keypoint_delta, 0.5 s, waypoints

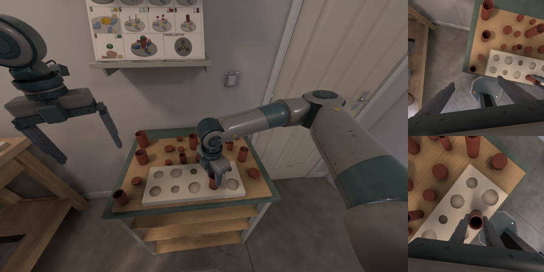R 43 499 325, 10 99 7, 59 0 -81, 39. L -323 282 276, 0 100 0, 90 0 44, 128. Base. Camera 596, 0 64 77, 100 0 0

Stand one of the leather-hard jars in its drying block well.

R500509500503500496498500503 L500500500 B500500500
